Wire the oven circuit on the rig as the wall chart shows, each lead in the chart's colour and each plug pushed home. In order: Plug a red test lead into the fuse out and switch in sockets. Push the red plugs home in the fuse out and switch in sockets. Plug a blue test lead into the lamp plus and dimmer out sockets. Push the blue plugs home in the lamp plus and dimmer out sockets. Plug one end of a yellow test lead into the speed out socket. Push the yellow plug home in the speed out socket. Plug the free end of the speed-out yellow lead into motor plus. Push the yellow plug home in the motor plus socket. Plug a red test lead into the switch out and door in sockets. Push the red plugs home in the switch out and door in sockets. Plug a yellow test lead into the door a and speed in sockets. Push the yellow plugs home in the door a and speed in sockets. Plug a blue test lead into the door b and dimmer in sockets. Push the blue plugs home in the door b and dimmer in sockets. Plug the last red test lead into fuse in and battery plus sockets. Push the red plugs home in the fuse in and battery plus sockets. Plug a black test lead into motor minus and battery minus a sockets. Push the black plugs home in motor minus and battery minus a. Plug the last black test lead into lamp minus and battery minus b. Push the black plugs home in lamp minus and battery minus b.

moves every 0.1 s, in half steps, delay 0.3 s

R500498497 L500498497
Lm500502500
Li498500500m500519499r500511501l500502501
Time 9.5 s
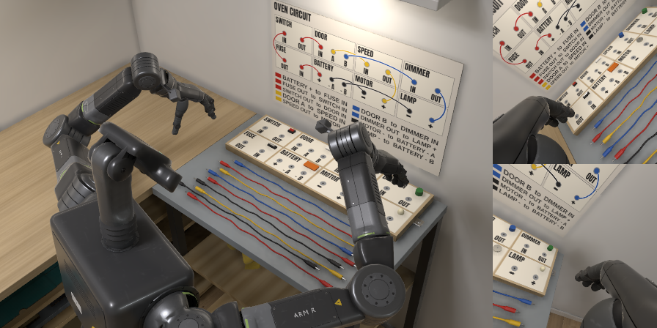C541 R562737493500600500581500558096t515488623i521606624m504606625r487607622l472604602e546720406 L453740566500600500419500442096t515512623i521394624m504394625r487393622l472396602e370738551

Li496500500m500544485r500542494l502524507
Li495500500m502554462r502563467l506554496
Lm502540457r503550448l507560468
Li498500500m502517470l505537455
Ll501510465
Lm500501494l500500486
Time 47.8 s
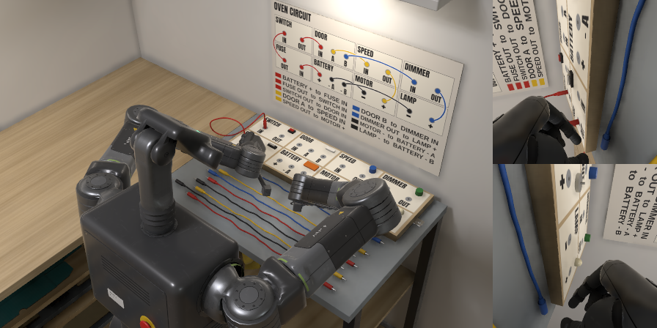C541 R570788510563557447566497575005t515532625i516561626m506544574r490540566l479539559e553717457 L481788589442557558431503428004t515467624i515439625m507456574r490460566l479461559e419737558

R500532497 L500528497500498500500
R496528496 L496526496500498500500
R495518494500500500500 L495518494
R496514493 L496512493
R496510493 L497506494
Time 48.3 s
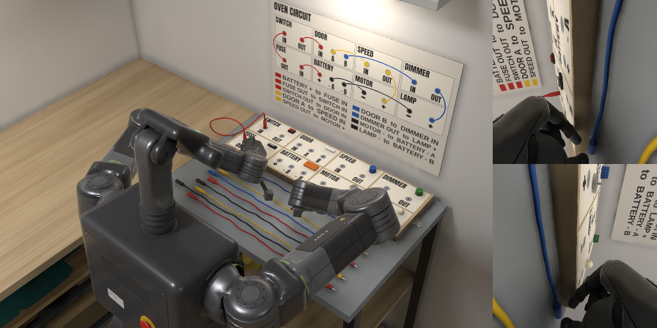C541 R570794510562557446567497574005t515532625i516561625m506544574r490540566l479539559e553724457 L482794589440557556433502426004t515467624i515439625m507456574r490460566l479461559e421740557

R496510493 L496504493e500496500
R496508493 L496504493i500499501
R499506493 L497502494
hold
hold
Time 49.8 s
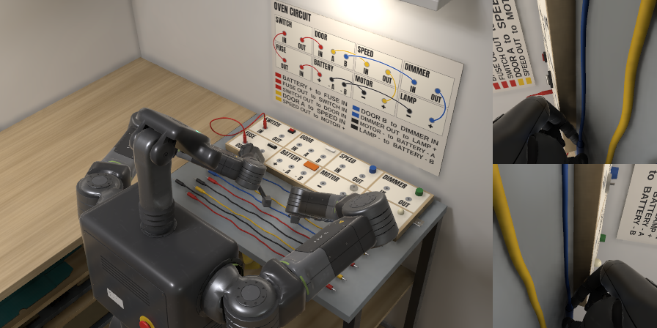C541 R568798509562557447566497575004t514533624i516561625m506544574r490540566l479539559e553726457 L480798587440557556433502426004t514467624i516440625m507456574r490460566l479461559e420741557

Lt503499500
Rt501503501i500496500 Lt501495500i500504500
hold
Rt501504500i501495500 Lt501494500i501505500
Rt501506500i501494500 Lt501498499i500502499
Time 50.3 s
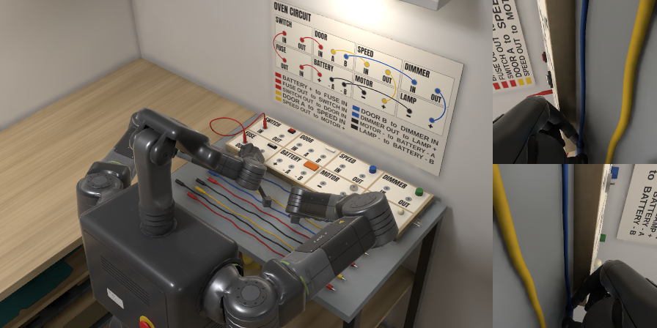C541 R568798508562557447567497575004t514533624i516561625m506544574r490540566l479539559e553726457 L480798587440557556433502426004t514467624i516440625m507456574r490460566l479461559e421741557

Rt501502500 L499500499t501494498i501506498m500500499r500500499l500500499
R499502496t501505499i501494498 Lt502491497i502510497m500500497r500500497l500500497
Rt502509497i502490496m500500497r500500497l500500498
Lm500500497r500500497l501500497
Rt501511497i502488496m500500497r500500497l501500497 Lm500500497r500500497
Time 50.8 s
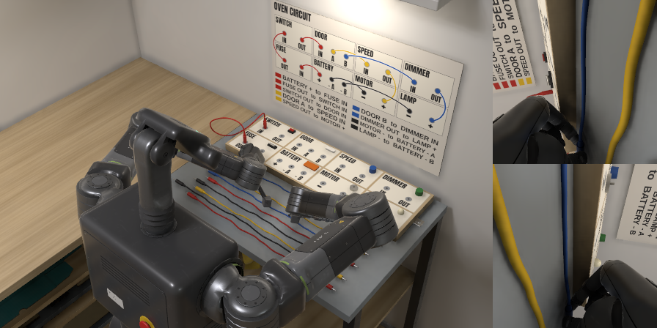C541 R568798509562557447567497574000t514536625i516558627m506544574r490540566l479539559e553726457 L480798587440557556433503426000t514463624i516441626m507456574r490460566l479461559e421741557

Rm500500497r500500497 Lm500500497r500500497l501499498
Rm500500497r500500497l501501498 Lm500500497r500500497l500500498
Rt502510497m500500497r500500497l500500498
Lm500500497r500499497l500500498
R497500497t502511496i502486495m500500497r500501497l500500498 L500498497t501490497i502511496m500500497l500499498
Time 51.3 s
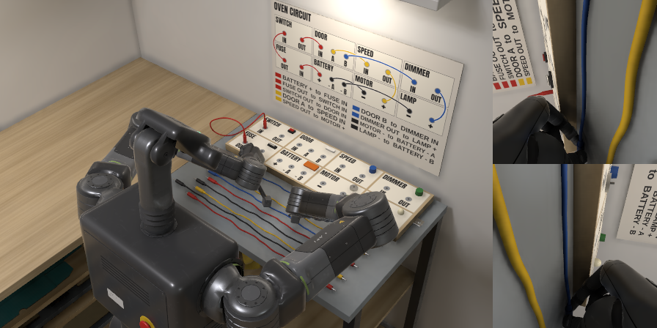C541 R568798508562557446567497574000t514537625i516558626m506544570r490540562l479539556e553726457 L480798587440557556433503426000t515462624i516441626m507456569r490460561l479460555e420741557

R497492497t502512496m500500497l500501498 L500492497t501489496i502512495m500500497
R497480500501500504500m500500497r500501498l500501498 L502480496497500497500i502513495m500500497r499499499l500499499
R494460503507500507500t502510497i502488496m500500497r500501498l500501498 L505458493493500493500t501491497i501509497m500499498r499499499l500499499
R491442505512500513500t501507498i501492498l500501499 L509440489488500487500t501494499i500505499r500498499
R488426508519500521500t501506498m500500501r499501500l500501500e523450469 L512428486481500479500m500500502r500499500l500500501
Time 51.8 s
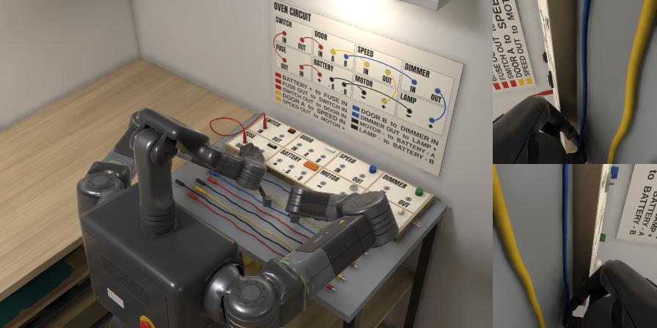C541 R568797508562557446567498574000t514537625i516557626m506544566r490541558l479540553e553726457 L480797587440558556433502426000t514463624i516442625m507456564r490459558l479459552e420741557

R487424509524500527500r499501502l500500501e528450459 L517422482477500475500r500500501e474462507
R490428509525500528500t501507498m500500502l501500502e528460453 L525426474476500473500i501506498m500501503r500500502l501501502
R497438505523500528500m500500502e527470452 L537432464477500475500
R506454500520500525500 L555448448477500478500
R513464499519500521500 L570458437478500479500
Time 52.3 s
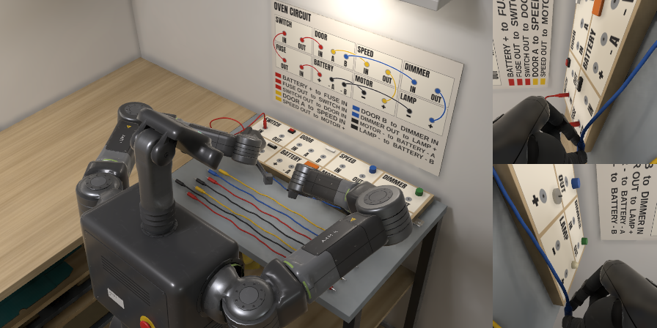C541 R565782511551574456567498574000t514536625i516557626m506544565r490542558l478541552e558716451 L484782584451574546433503426000t514463625i516442626m507455565r490458558l478459552e415734558

R517472498519500521500 L576464432481500479500
R517472498519500521500 L579464429483500481500
R517474495519500521500 L578466428483500481500e564494488
R517474495517498519500 L578468428483500481500e565492485
R516474497517498519500 L578466428481500479500e562494482
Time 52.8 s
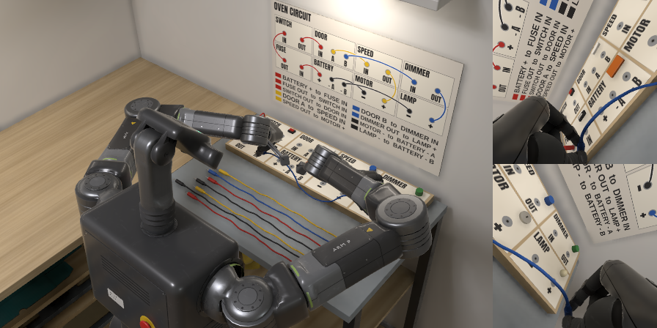C541 R567772513534589471567498574000t514536625i516557626m506544567r490542559l479541553e565712439 L500771569468589531433502425000t514463625i516442626m507456566r490458559l479460553e422731558

R516474497519500521500 L578466428481500479500e562498479
R516476497519500521500 L576468429481500479500e562500476
R516478497517500519500 L576470429483502481500e560500474
R516474497519500521500 L576468429481502479500e560498471
R517476498519500521500 L576468429481500479500
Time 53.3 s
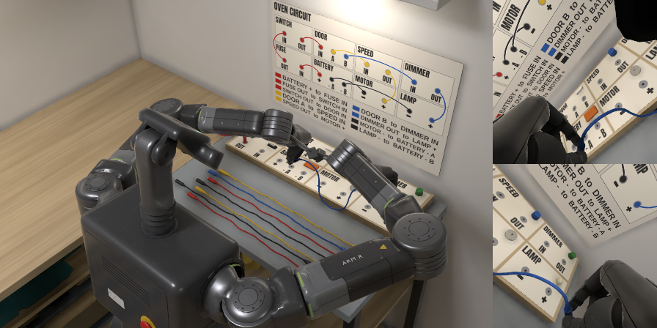C541 R570767513517597486567499574000t514536625i516557626m506544567r490542559l479541553e570712427 L521763550484597516434501425000t514463625i516442626m507456566r490458559l479460553e438729554

R518480502519500521500 L577472433481500479500
R523482511520500522500 L577476442481500476500t502493498r500500501
R534490523521500524500 L578486455479500473500t502494498
R546496537524500527500e503520497 L578494465476500473500t502493497i501507498
R551502548525498528500 L579502475475500472500t501492497i501508497r500500499
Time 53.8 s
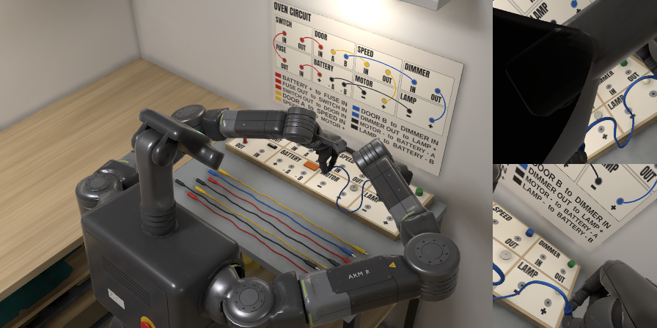C541 R575761513499600502567499574000t514536625i516557626m506544567r490542559l479541553e572714416 L543756532501600499433500425000t514463625i516442626m507456566r490458559l479460553e454729546

R557504554527500530500t501509498i501492497l500499500 L582506480473500470500t501491497i502509497m500500499r500500498l500499499e524526476
R558510556527500530500t501510497i502491497m500500499 L580510485475500469500t501490497i502510497m500499498r500499497
R557516554526500525500t501511497i502490497m500500498r500500499l500500499 L574518487476500470500t501488497i502511497l500499498
R550528549522500521500t501512496i502488496m500500497r500500498l500501498 L564538494479500473500t501488496i501512496m500499498
R543542545517500519500t502513496i502487495r500501498 L552560501481500479500
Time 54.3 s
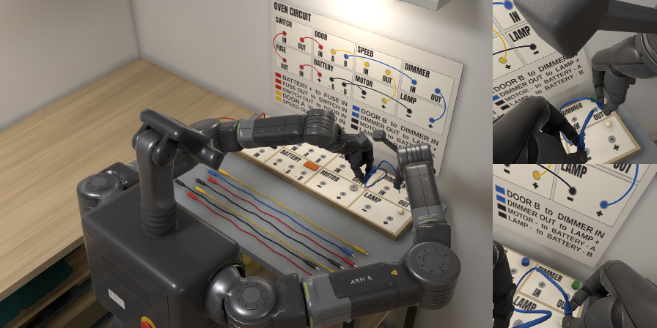C541 R587762525474594523567501574000t514536625i516557626m506544567r490542559l478541553e573721416 L565756523525594478434500425000t515463624i516442625m507456566r490458558l479459553e463734538

R535556539513500515500t502514496i502486495r500501498 L536580510488500484500r499500499
R525564531509500508500m500501499 L523590514492500488500
R516562521505502503500i502487495 L514584512496500493500e496540487
R508554512504502502500 L507568507t501491497i502509497m500500499e497518494
R501536504t502512496 L500542503499500499500t501492498i501508498e499504499
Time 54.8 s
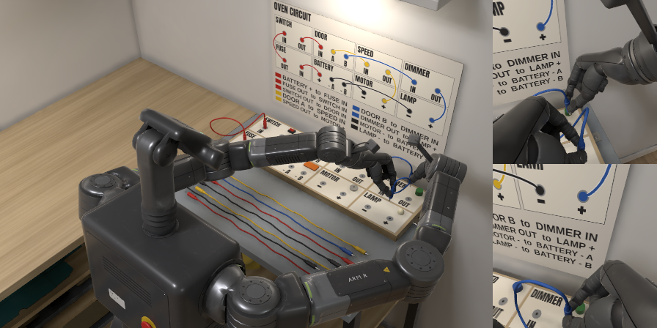C541 R599772537458583536566501575000t514536625i516556626m506544564r490543556l478541551e570733429 L580769522540584463433500426000t515462624i516442626m507455563r490457556l478458551e467745532

R497520500500500500500t502509497i501491497 L497522503t501494498i501505498m500501501r500500501l500500501e499500501
R496506501t501507498i500493498m500499501r500500501 L496508501m499501502r500500502e500498500
Rm500499502r500499502l501500501 Lm499501503r500501502l501501502
R497496500i501493498m500499503l501499502 Lr500501502
Rr500499502
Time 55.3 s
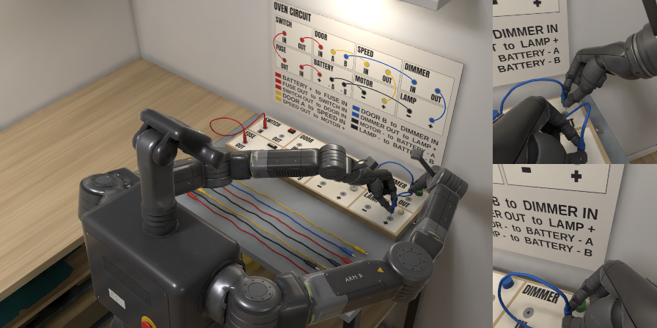C541 R601782540457582538567500574000t514536625i516556626m506545563r490543556l478541551e567740434 L582782524542582462433500426000t515463624i516442626m507455563r490457557l478458552e466750531

hold
hold
hold
R493496501 L496496501
hold
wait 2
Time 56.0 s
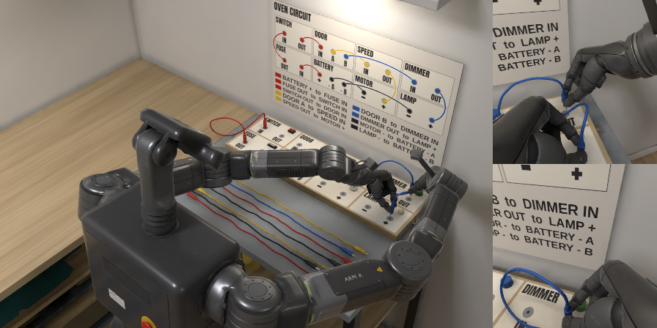C541 R601783540457582538567500574000t514536625i516557626m506544566r490542559l478540553e566740435 L582783524542582462433500426000t515463624i516441625m506456566r490458559l479459553e466750531

R496500498503500503500t501508497i501492497 L496502498499500499500t500494498i501507498m500500501
R497506497504500504500t501509497 L494506500497500497500
R497510497504500504500r500500499 L494508500t500493498
R496510498504500504500m500500499 L494506500497500500500m500500499r500500499
R494508500 L496506498497500500500i501507498
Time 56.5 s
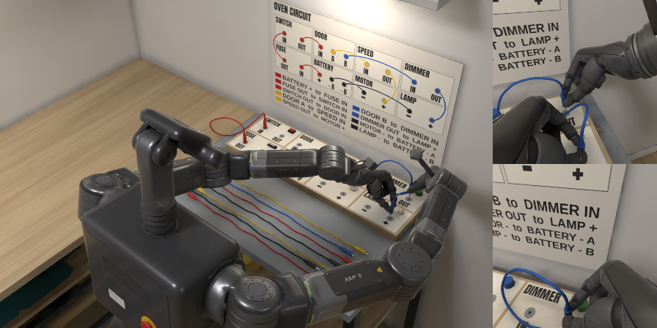C541 R600783540456581539567500574000t514536625i516557626m506544566r490542559l478540553e566740435 L582783524543582461433499426000t515463624i516442625m506456566r490458559l479459553e465751531

R496504498t502509498 L497506500t501493498
R496502498 L497506500
R496502498
hold
L497500500
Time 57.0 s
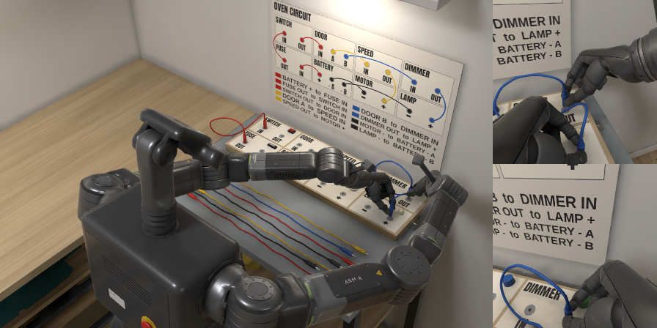C541 R600785540454579541567500575000t514536625i516557626m506544566r490542558l478540553e566743435 L582785524543581460433499426000t514463624i516442625m506456566r490458558l479459553e465752531

hold
hold
Lt501492498i501509498r500499499l500499499
R497500500 Lt501489497i501511497m500499498r500499498
R497504500 L496502498t501488496i501512496l500499498
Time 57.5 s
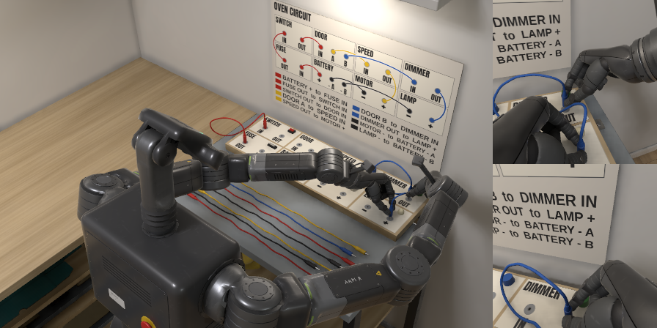C541 R600786540454579541567500574000t515536625i516557626m506544566r490542558l478540553e566743435 L581786524543581460433499426000t515463624i516442625m506456566r490458558l479459553e465753531

R496506498 Lt501486495i502513495
Rt500509497i501491497l500501499 Lt502485495i503514495m500500499r500499499
R496504498t500511496i502490497m500500499r500501499 L497502500
R497504500t500512496i502489496m500500498r500501498l500501499 Li502513495
R497504500t500514496i502487496l500500499 L499504499
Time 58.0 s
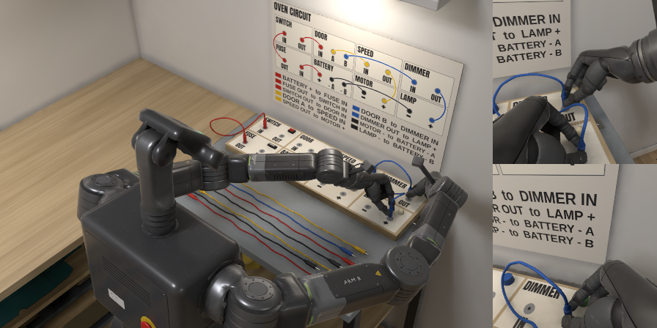C541 R600787540454579541567500574000t515536625i516557626m506544566r490542558l478540553e565744435 L581786524543581460433499426000t514463624i516443625m506455564r490458557l478458551e464753531

R496506498t500514495i502486495m500501498l500500499
Rt501516494i503484494r500501499 L497508500
R497508497 L496510501
R499510499 L496510501
R497506500
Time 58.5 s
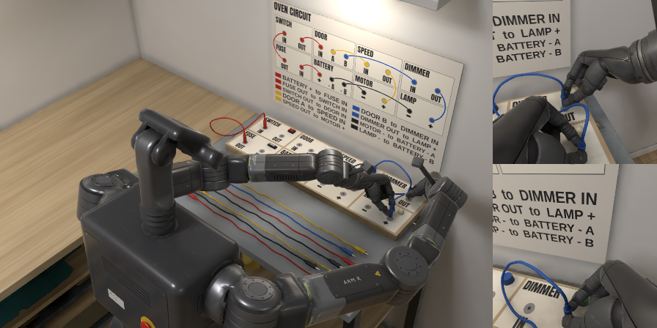C541 R600787540454579541567500574000t515537625i516557626m507545563r490542557l478541551e565744435 L581786524543581460433499426000t515463624i516443625m506455563r490457556l478458551e465753531

hold
hold
hold
Rt500508498i500492498 Lt500493498i501507498
R496500498t500501500i500499500 L497502500t500499500i500501500
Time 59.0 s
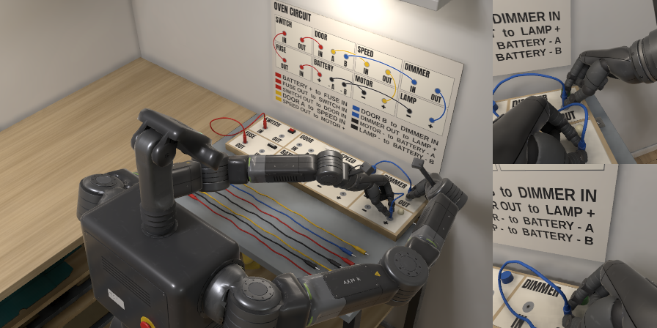C541 R600788540454579541567500574000t515537624i518556626m506545563r490543556l478541551e565744435 L581787524543581460433499426000t515463624i516443625m506455563r490457556l478458551e464754531

R496498498t500499500i500501500 L497500500t500501500i500499500
R497496500t500498500i500501500 L497498500t500501500i500498500
R496488501i500502499 L499488499t500502500i500498500
R494478503t500497499i500502499 L501480499t500502500i499498500
R494472503i500503500 L501474499
R494474503t500498500i500502500 L500478500
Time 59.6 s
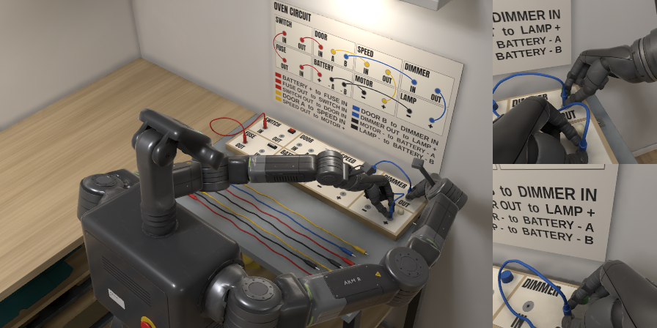C541 R600788540454579541567500574002t515535625i518559627m506545563r490543556l478541551e565744435 L581788524543581460433498426001t515464625i516441626m506455563r490457556l478458551e464754531

R496482501t500500501i499501500m500499505r500498503l500500501 L500486500
Rm500498507r500499503l501498505 L497494500t500501500m500501503r500502502l500501502
R497496500t500501500i498500500m500498507r500498506l501499504 Lm500502504r500501503l501503503
Rm500500505r500499503 Lm500501507r500502507l501502505
Rm500500504r500500502l501499503 L497498500l500501503
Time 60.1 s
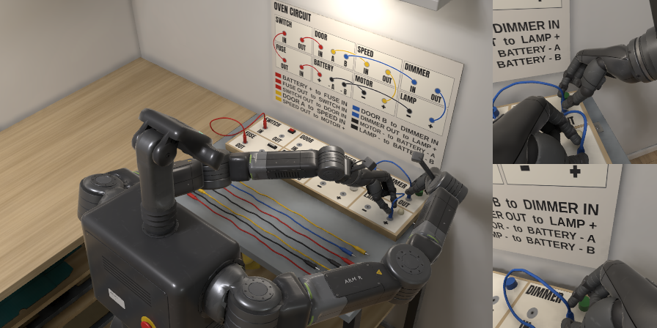C541 R600783540454579541567500575006t515532624i517561626m507545564r490543557l478541552e566742435 L582783524543581460433499426004t515466625i515440626m506455563r490457556l478458551e465752531

Rt500506500i500494500m500500504r500499504l500499504 Lt500493500i501506500m500499507r500501506l500500505
L497496497
R494496500i501493500l500500502 Lt500493500i501506500
Rt500504500i501493499r500500501 Lt500497499
R496498498t501505498i501494498m500500499l501500500 Lt501494497i501507497m500500499r500500499l501500499
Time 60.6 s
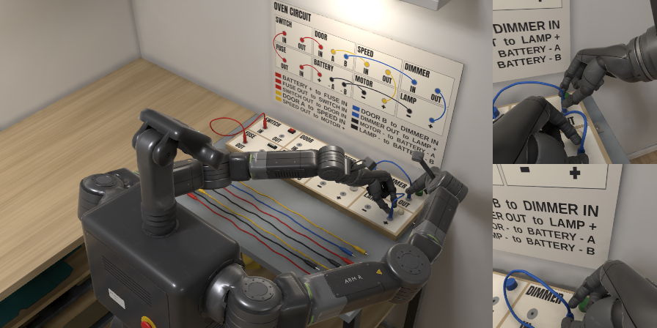C541 R600783540454579541567500574003t515534625i515560626m507543573r490541563l479539558e566742435 L582783524543581460433499426002t515466625i516440626m506457571r490459564l478461557e465752531

Rt501510497i502491497m500500497r500500497l501500497 Lt501493497i501508497m500500497r500500497l501500497
Ri502491497 Lt501491497i501508497
Rm500500497r500500497 Lt501492498i501507498m500500497r500500497l500500497
Rm500500497r500500497l500500498 Lt501493499i501506499m500500497r500500497l500499498
Lm500500497r500499498
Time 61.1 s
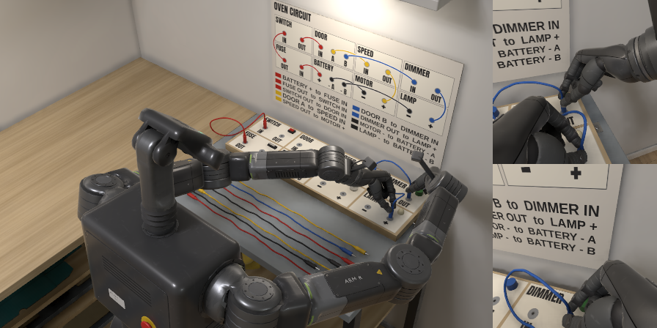C541 R600783540454579541567500575000t515538625i516555626m507543573r490540565l479539559e566742435 L582783524543581460433498426000t515462624i516445626m506456573r490460565l479461558e465752531

Rm500500497r500501498l500501498
Lt501493498i501507498
R499502499 L497504500
R499508499m500501498r499501499l500501499 L497508500
R497512497 L496514501
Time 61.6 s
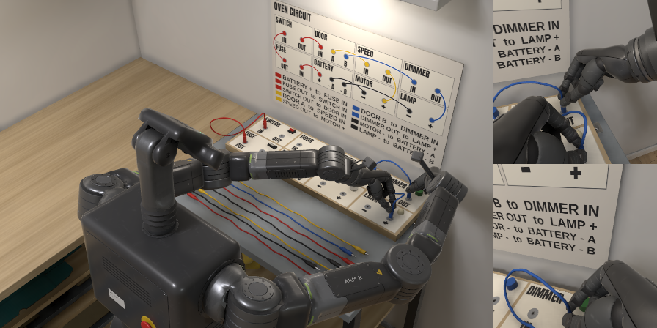C541 R600783540454579541567500574000t515538625i517555626m507543568r490540560l479540555e566742435 L582783524543581460433499426000t515462625i516444626m506456568r490459561l479460555e465752531

R497516497 L496518501
R499520499e496504504 L497522503
R499524499e497504505 L497526503
R500528497 L496530501t499492498i501508498
R499528499 L496534501t498491497i501508497m500500499r500500499
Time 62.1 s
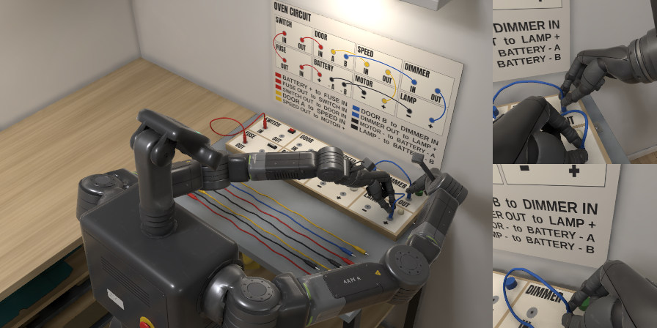C541 R600784540454579542567500574000t516538625i517555626m507544566r490541559l478541554e566743435 L582784524544580460433499426000t516462625i516445626m506456568r490459561l479460555e465752531

R497528497 Lt498491497i501509497l500500499
R499522499 Lm500500499r500499498
Lm500500499
hold
hold
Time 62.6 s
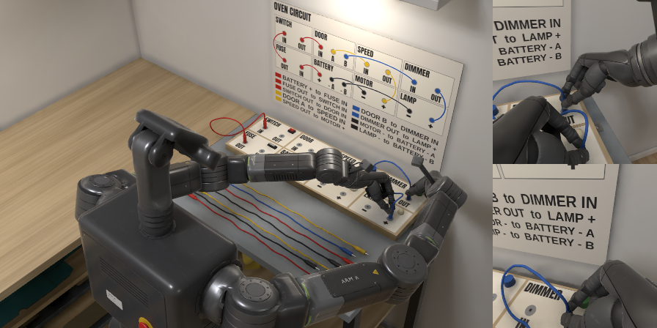C541 R600786540454578542567499574000t518538625i517555626m507544566r490541559l478541554e565743436 L581785524544580460433500426000t517462625i516445626m506456567r490459560l479460554e465753530

R497516500t499504499i500495499 L499520499t499495499i501504499
R497512500t500499500i500499500 L497516500t500501500i500501500
R499506499i500501500 L497508503i500499500
R500498497t500499500i500502500 L494500503t499502500i499498500
R505488490t499499500i500502500 L488486508t499501499i500499499
R507476481500500497500t498498499i500503499 L478472509503500500500t500501499i500498499
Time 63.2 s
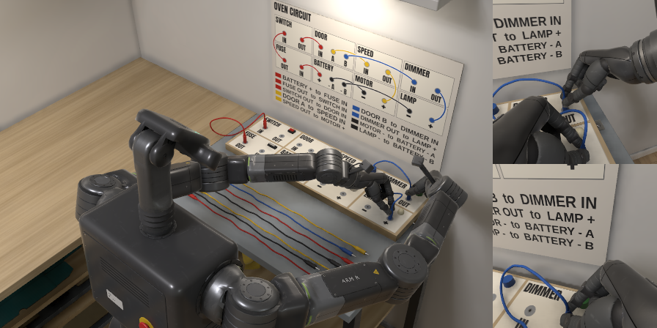C541 R600786540454579542567499574000t518536625i517555627m507544566r490541559l478541554e565743436 L581786524544580460433499426000t518463625i516444627m506456567r490458559l479460554e465753530

R498464464497500494500t498496499i499505499m500499503r500500502l500500502 L463464498505500503500t499504499i499495499m500500502r500500502l500500502e477484529
R483456451493500490500t498497499i499504499m500499505r500498503 L449458482507500507500t498503500i499496500m500502504l500501504
R462448437488500487500t498499500i499502500m500500502r500498503 L439452458511500512500t498501500m500502504
R444446429485500484500i499500500m500500502r500499503l500500502e528444411 L432446442515500516500m500501503r499500502l501501503
R433448428483500481500m500499503 L425446446519500521500m500500502
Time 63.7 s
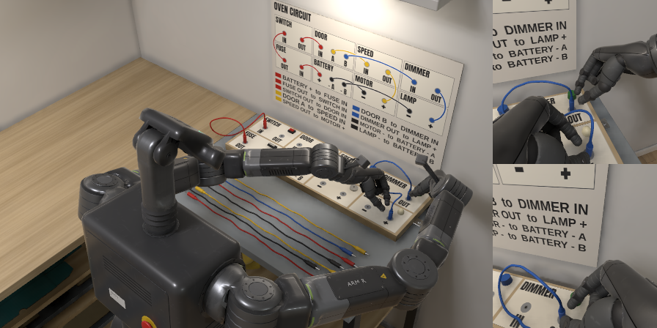C541 R601782535456581540567500574004t517533625i517560626m507544568r490541560l478541555e568741430 L576781525542582462433499425004t517467625i516440625m506456568r490458560l478460555e462752534

R430456434478500479500r500500502 L416452463520500522500m500499502r500500502l500500502
R428466444476498476500m500500502r500500502l500500501 L407460489521500527500r500500502l500500501e483452526
R429474451473498473500m500501502 L402466510524500530500m500499502e477448528
R432478454473500470500r500501501 L397468523525500531500e470450530
R432480454472500469500l501499501 L395472527527502533500r500501501e470454527
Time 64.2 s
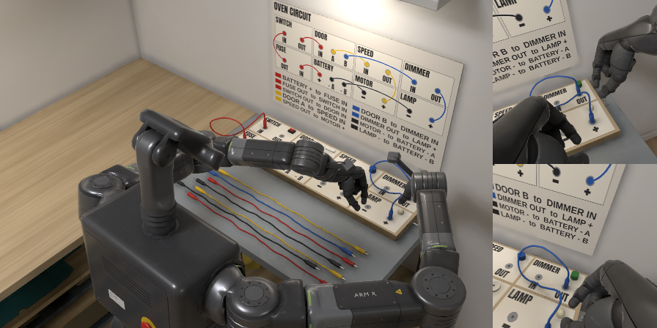C541 R588770517471592528567499574004t516532625i516561626m507542572r490539564l478541557e574728408 L557769514529592475434500425004t515468625i515439626m507457573r490458563l479461559e457745541

R432482454470500470500l501498502 L395474530528502531500e469456525
R432484457470500470500 L393476531528500531500r500501501e465458524
R438490461473500470500 L396486534525500531500r500501501e459450523
R442498466475500472500 L397498538524500530500e448428525
R448510469474500475500 L398512545523500528500e441420524
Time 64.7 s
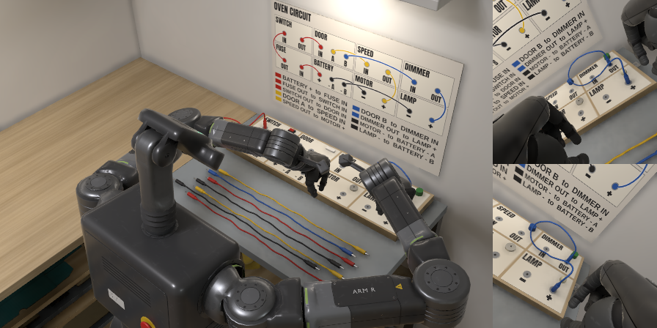C541 R572765504496600505567499574005t516533625i516561626m507543574r490540566l478539559e574719405 L530763521504600498434501425005t515467625i515439626m507457574r490459565l479461559e449733548

R452516473474500475500 L400518547523500525500e441432518
R456518475476500476500 L401524548521500524500e441442512
R456518475477500475500 L401524548520500525500e446458508
R456520475477500475500 L401524548521498527500e447462507
R456520475477500475500 L403526547523498525500e452474506
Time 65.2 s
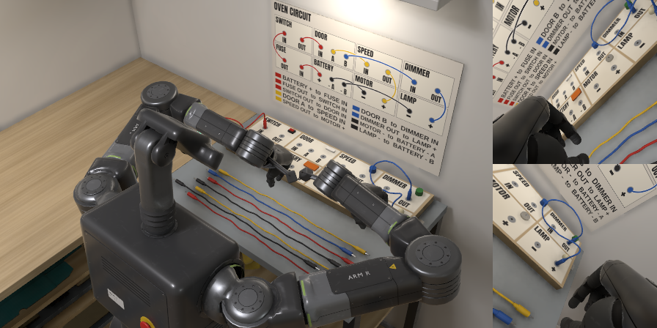C541 R560767495520597484567498574005t516533625i516561626m507543574r490540566l478539560e573713414 L504764533481596519434502425005t515467625i515439626m507457574r490460566l479461559e436717554

R456520475479502476500e474480569 L403524547521500524500e450474504
R456522472479502476500e465472577 L403528547521500524500e448480501
R458520474479500476500e457466578 L403526547521500524500e448488501
R458524474476500476500e450474582 L404530546523500525500e453504507
R466528480479500476500e447482582 L417532542521500524500e467514502
